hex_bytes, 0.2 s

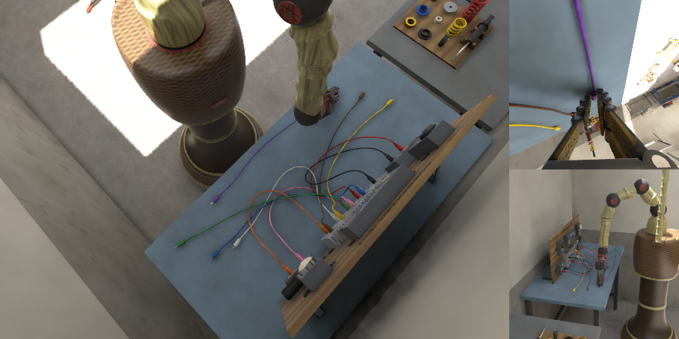R 261 1021 578, 47 66 59, -50 -34 79, 12. Base. Camera 1046, -4 96 27, 100 4 0

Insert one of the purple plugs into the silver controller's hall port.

7AE83178C83B7EB812FFF800800800
